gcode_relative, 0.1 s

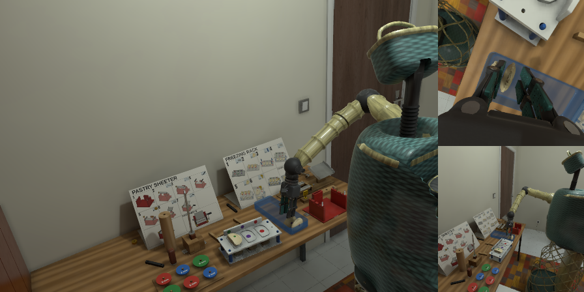R 587 29 91, -4 23 -97, 99 16 0, 32. Base. Camera -507 886 1046, 83 -41 -39, -48 -87 -11

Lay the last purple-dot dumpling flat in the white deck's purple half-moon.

G91 G1 X0.6 Y0.9 Z-1.5 A0.0 B0.0 C-1.8 S32.3
